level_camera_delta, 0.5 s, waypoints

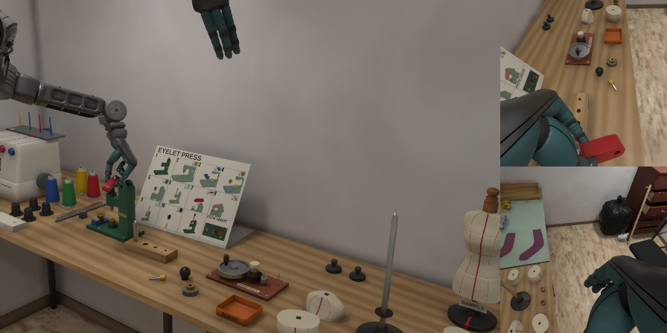R -50 59 1094, 22 88 42, 35 33 -88, 96, tips 15 -12 123, 21 106 124, 4 106 125, -13 107 122. L -416 545 1628, -42 86 -29, -91 -40 13, 7, tips 15 -30 124, 16 -59 126, 6 -45 62, -11 -43 56. Base. Camera 784, 1 28 96, 100 -3 0

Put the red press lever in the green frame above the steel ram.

R500500500 L492491564501432491493t503482494i503518494m500500500r500500500 B500500500
